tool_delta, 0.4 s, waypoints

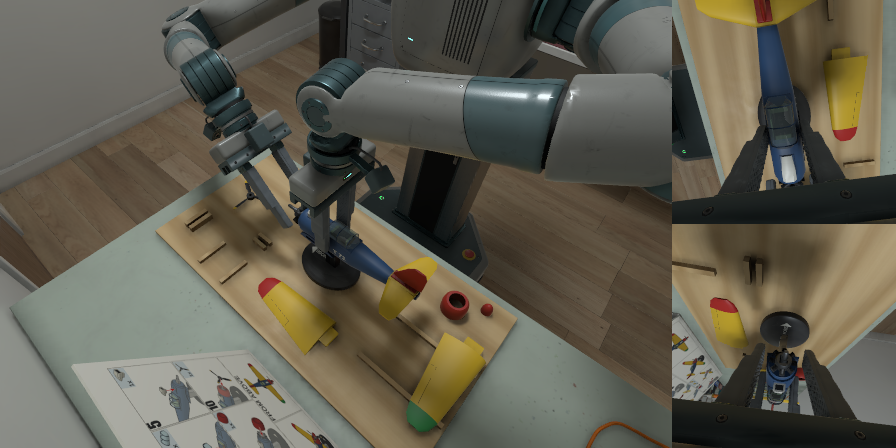R -58 528 440, 53 70 -47, 66 0 75, 50. L 6 519 384, 0 100 0, -66 0 -75, 42. Base. Camera 1427, 2 79 62, 100 -2 0

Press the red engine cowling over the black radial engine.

R501500483500500500500 L500500500499500500486 B500500500
